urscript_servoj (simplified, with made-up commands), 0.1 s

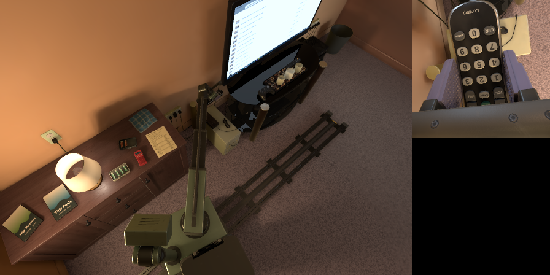R joints 29 225 221 -28 -67 -126, 817 -509 776, 13 -56 -82, -97 -23 0, 51. Torso joints 455. Base. Camera -118 23 2093, 42 -21 -88, -44 -90 1
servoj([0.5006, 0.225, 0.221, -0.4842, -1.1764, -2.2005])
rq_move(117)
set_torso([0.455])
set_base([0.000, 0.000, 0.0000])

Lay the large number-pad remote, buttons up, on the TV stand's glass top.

rq_move(144)
set_base([0.008, -0.034, 0.0000])
